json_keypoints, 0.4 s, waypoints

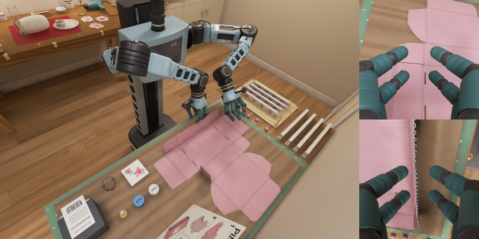R 388 -15 110, 17 -1 -99, -99 1 -17, 25, tips 19 -21 131, 19 20 131, -19 21 131, -19 -21 131. L 530 121 151, 77 -12 -62, 0 -98 18, 26, tips 19 21 131, 19 -21 131, -19 -21 131, -19 21 131. Base. Camera 741 -487 782, -45 45 -77, 65 76 6
{"right": {"points": [367.1, -13.9, 227.9, 409.8, -14.9, 113.5, 365.4, -14.2, 105.8], "thumb": [18.6, -20.8, 131.3], "index": [18.6, 20.4, 131.0], "middle": [-18.6, 20.8, 131.0], "ring": [-18.6, -20.6, 131.0]}, "left": {"points": [437.3, 135.0, 225.3, 530.2, 98.4, 154.8, 530.2, 144.0, 146.5], "thumb": [18.5, 21.3, 131.0], "index": [18.6, -21.3, 131.0], "middle": [-18.6, -21.2, 130.9], "ring": [-18.6, 21.2, 131.1]}, "base": [0.0, 0.0, 0.000]}

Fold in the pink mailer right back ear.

{"right": {"points": [380.6, -13.4, 194.3, 420.8, -14.6, 79.2, 378.2, -14.0, 72.4], "thumb": [18.6, -17.9, 131.3], "index": [18.6, 18.1, 131.0], "middle": [-18.6, 18.4, 131.0], "ring": [-18.6, -18.3, 131.1]}, "left": {"points": [437.2, 135.0, 225.3, 530.1, 98.3, 154.9, 530.2, 144.1, 146.4], "thumb": [18.5, 21.9, 131.1], "index": [18.6, -21.9, 131.1], "middle": [-18.6, -21.1, 131.0], "ring": [-18.6, 21.4, 131.1]}}
